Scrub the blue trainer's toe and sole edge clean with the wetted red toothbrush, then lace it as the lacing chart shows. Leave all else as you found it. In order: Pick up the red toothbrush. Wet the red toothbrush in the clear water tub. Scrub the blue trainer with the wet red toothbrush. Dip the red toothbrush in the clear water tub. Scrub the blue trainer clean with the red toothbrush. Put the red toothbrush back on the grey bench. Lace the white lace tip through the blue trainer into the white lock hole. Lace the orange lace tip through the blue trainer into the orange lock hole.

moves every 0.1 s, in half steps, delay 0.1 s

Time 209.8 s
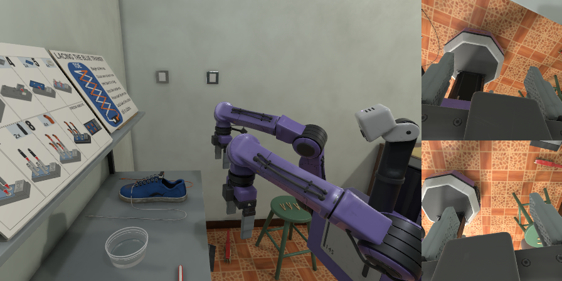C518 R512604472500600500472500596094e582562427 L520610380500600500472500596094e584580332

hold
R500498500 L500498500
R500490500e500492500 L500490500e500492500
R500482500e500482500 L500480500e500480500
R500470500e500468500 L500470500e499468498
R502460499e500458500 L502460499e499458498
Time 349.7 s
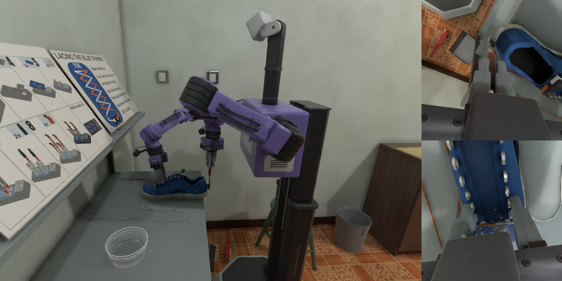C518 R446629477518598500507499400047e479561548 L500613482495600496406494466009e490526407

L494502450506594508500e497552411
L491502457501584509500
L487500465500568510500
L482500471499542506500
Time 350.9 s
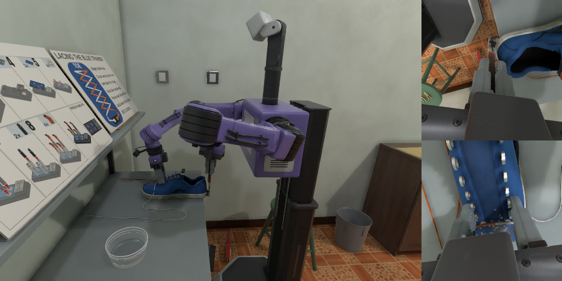C518 R446629477518598501507499400047e479561548 L500613465493600507408491537009e492538381

hold
hold
L500500503
hold
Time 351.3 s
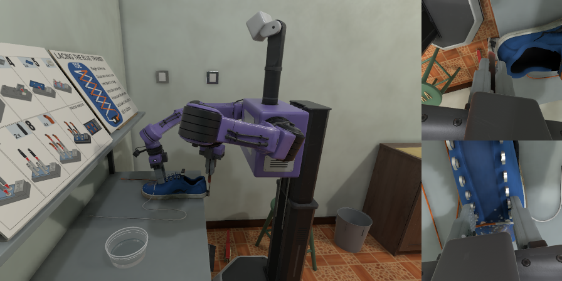C518 R446629477518598501507499400047e479561548 L500613465493600507408491537009e492538381

hold
hold
L494474475503464500500
L488446449504428499500e549456445
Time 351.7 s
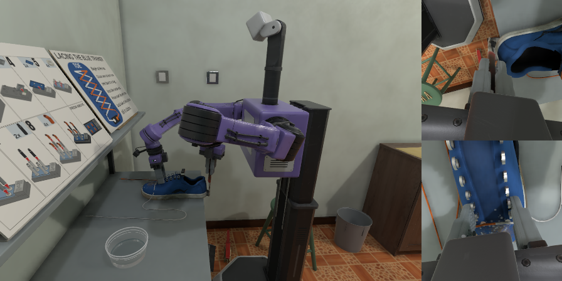C518 R446629477518598501507499400047e479561548 L500613466493600507408491537009e492538381

L477430430506400501500e568446427
L466434428506392498500
L445450434506388498500
L425462440507388500500
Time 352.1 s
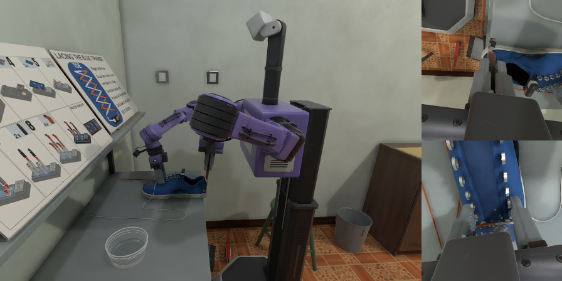C518 R446629477518598501508499400047e479561548 L497603456490599506401490490009e502531371

L408472443508388501500
L402478442508390501500e534488476
L404482438511390502500e531494475
L413484430511390502500e535498473
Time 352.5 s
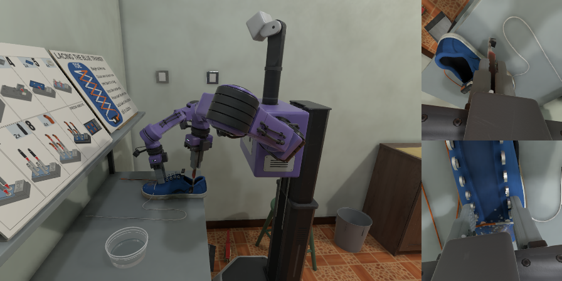C518 R446629477518598501508499400047e479561548 L483598446487599504428493431009e510526364

L427486415512390503500e545502463
L437488402513390505500e553508457
L446490394513390505500e558514454
L449492391513388505500e557516456
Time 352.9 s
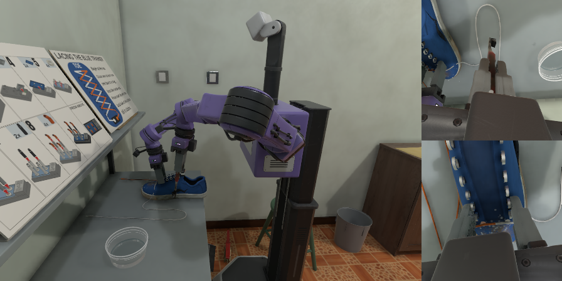C518 R446629477518598501508499400047e479561548 L470595433484599502484500401009e518527358

L450492389515390504500e554520462
L450492389516390506500e550518467
L448492387516390506500e545524467
L449494384517390507500e540524474
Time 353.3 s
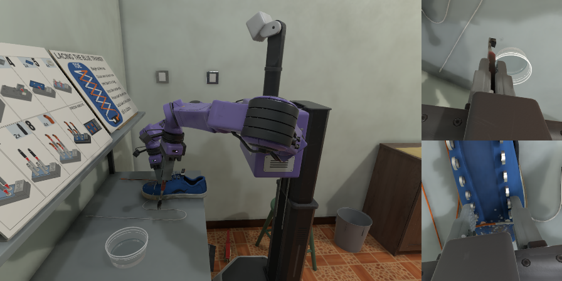C518 R446629477518598501508499400047e479561548 L462593414480598500547510412009e527530351

L450496383519390506500e537526476
L450496383520390508500
L452496382521392509500
L456498387519398509500
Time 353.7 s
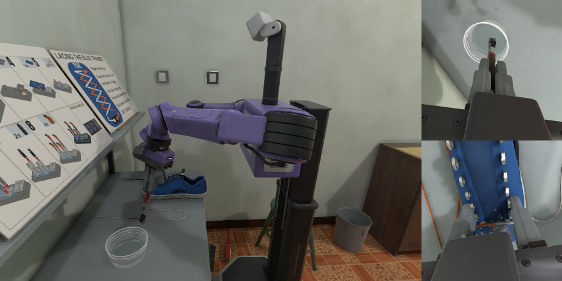C518 R446629477518598501508499400047e479561548 L453592395477597498589520459009e534535347

L468498417513426505500
L483500456507460503500
hold
hold
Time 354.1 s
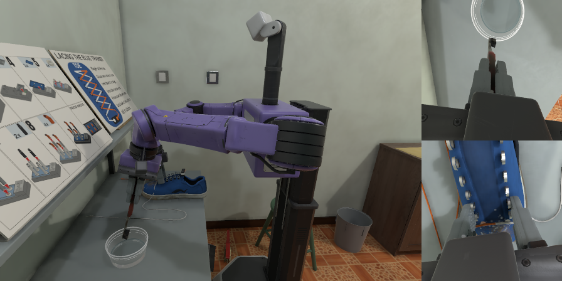C518 R446629477518598501508499400047e479561548 L448592380475597496597525506009e537537345

hold
R505504504502494499500 L487526527
R508498504503488498500 L476550549
R505498504503484498500 L472568560e444484525
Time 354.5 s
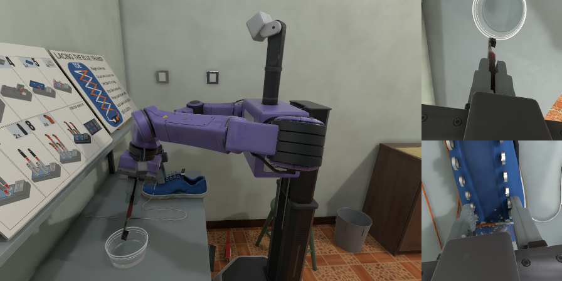C518 R446630477518598501508499400047e479561548 L447593380475597496596526508009e536536345

R498498504502484499500 L475570555e448492523
R496498501 L484568536e461504514
L491564519e471510508
R499502498 L495562506
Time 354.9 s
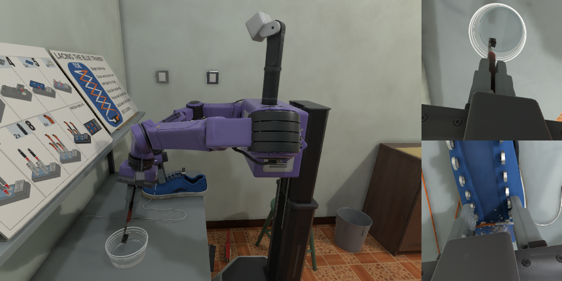C518 R447629478519598503516500401047e479561548 L443604389475597495597525507009e527534349

R500506500 L496558501
R500508500 L487538499
R500510500501500502500 L483518500
L501508502
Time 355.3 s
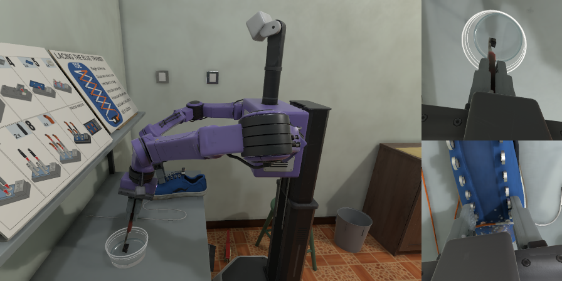C518 R446630478519598503517499401047e479561548 L442614390475597496596525507009e524536350

L524510503
L520506500
L502496499
R500510500501500502500 L489468498
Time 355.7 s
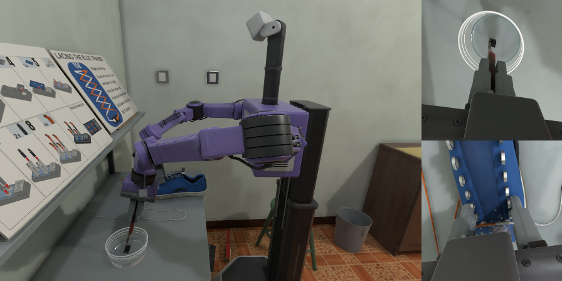C518 R446630478518598503517499401047e479561547 L444615390474597496596526507009e525536350

L490442500
L497416500e519482499
L506404505497504500500e522478499
L526398536493526497500e520474503
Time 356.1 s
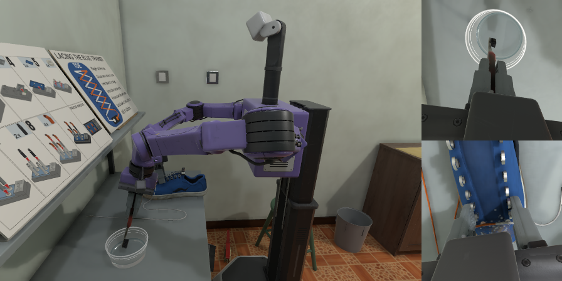C518 R446630478518598503517500401047e479561548 L442607390474597496596526507009e526534350

L549400571487554495500e514466509
L564424592483578493500e508468511
L568458591479592491500e500480510
L567496583477602489500e492494506
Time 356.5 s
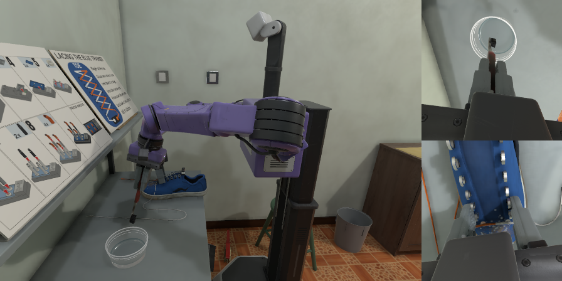C518 R446630478518598503517500401047e479561548 L449591399475597496595524482009e529529351

L565520577477608489500e486504505
L564532572480610490500e482508506
L563534571481610491500e482510503
L561532572481610491500e476506507
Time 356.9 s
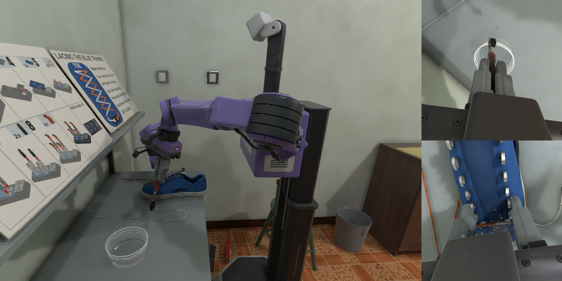C518 R446630478518598503517500401047e479561548 L460591413478598497568513428009e527529352

L560528573483610493500
L556522575483610493500
L553518578485610493500
L550516577485610493500
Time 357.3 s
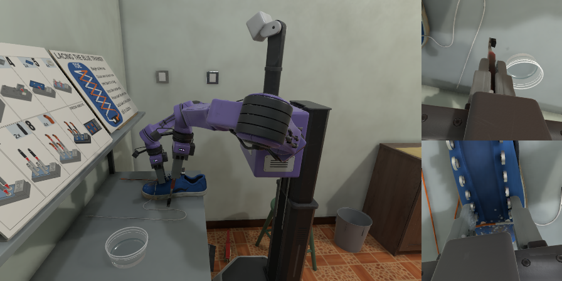C518 R446630478518598503517500401047e479561548 L471596425481598499510501401009e523529354

L549514575487610495500e451500535
L548514577487610495500e447504536
L548512577488610497500e446506538
L546514578489610495500e444508545
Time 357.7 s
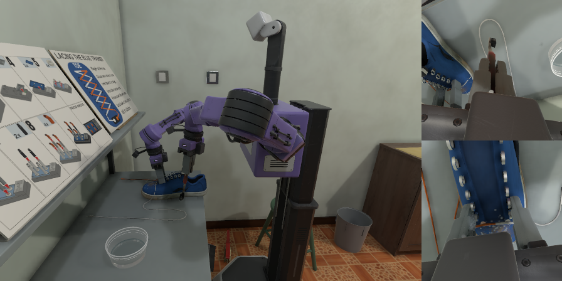C518 R446630478518598503517500401047e479561548 L480598438485599501448493415009e515528360

L549516578489610495500e441510552
L557524582490612497500e437514560
L567532587492612496500e433520571
L579538593493612497500e429526586
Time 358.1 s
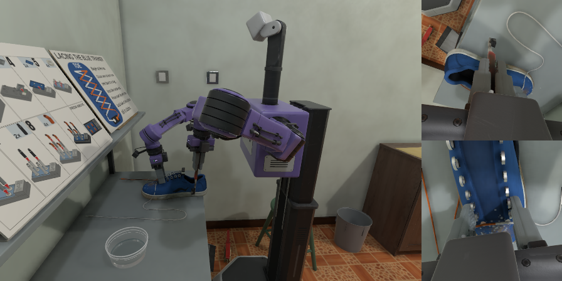C518 R446630478518598503517500401047e479561548 L488601451488599502407490465009e504529369

L581540592493604497500e430530595
L559530568496574498500e450524571
hold
L508506511502512499500
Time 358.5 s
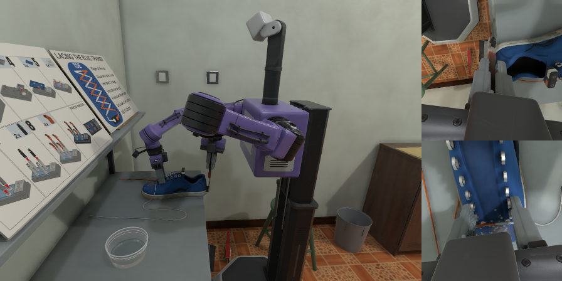C518 R446630478518598503517500401047e479561548 L501607466491600503404491525009e493533384

hold
hold
L497500500500500500500
L494510505
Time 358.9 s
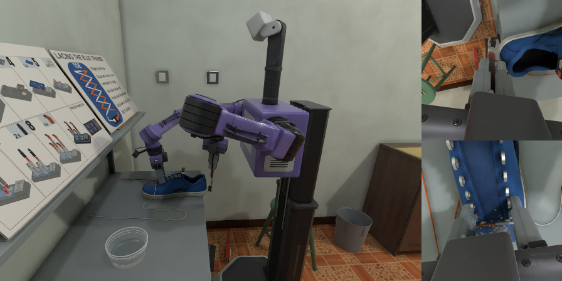C518 R446630478518598503517500401047e479561548 L502608468492600505405491530009e492534385

L488528514
L484536522
L480526524
L486512525
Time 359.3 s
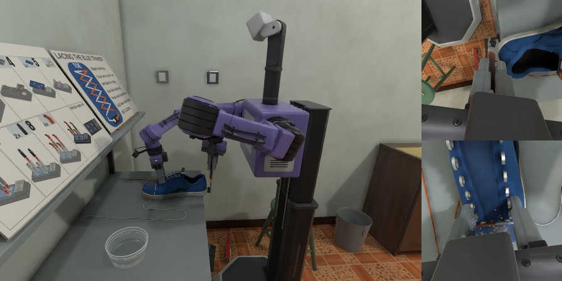C518 R446630478518598503517500401047e479561548 L501611470492600504405491530009e490536387

L497504527497500502500
L505502528
L507500530
L505498531498490497500
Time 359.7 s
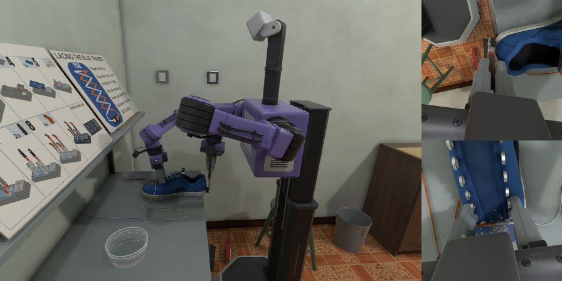C518 R446630478518598503517500401047e479561548 L500613474491600503405491530009e489535394

L502498533497472495500
L499498540494450495500e499476567
L497500547489428498500e506464587
L493500549488414501500e512460592
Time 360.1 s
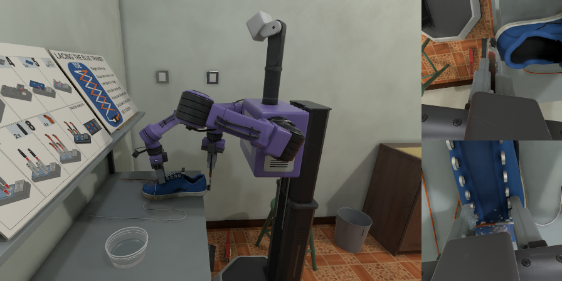C518 R446630478518598503517500401047e479561548 L501613480493600499402493517009e488533402

L492502547491410504500
L488500541499408508500
L483502534503410510500
L475500530504410509500
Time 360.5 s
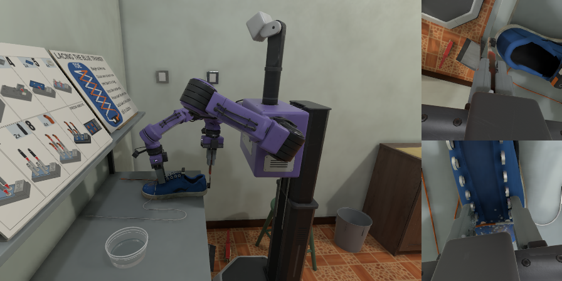C518 R446630478518598503517500401047e479561548 L500613488496599490406493467009e490526417

L468500528502412506500
L461500525499412506500e518480536
L458500520498416504500e516484533
L454500515499420508500e517484530
